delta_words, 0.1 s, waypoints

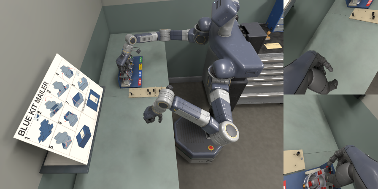R -214 915 1001, -1 100 -1, -70 -2 -72, 7, tips 11 32 124, 20 63 125, 7 43 71, -10 41 63, -21 40 56. L 2 833 508, 24 96 -11, 87 -26 -42, 12, tips 15 -27 124, 15 -65 125, 7 -43 74, -10 -40 66, -22 -39 60. Base. Camera 1074, -7 77 64, 100 9 0

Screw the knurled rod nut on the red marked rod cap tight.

R right 0 close 7t491506500i508494500m500500501r500500502l501500501 L right 0 tipaway 0 open 1t500500500i499500500m500500500r500500500l500500500
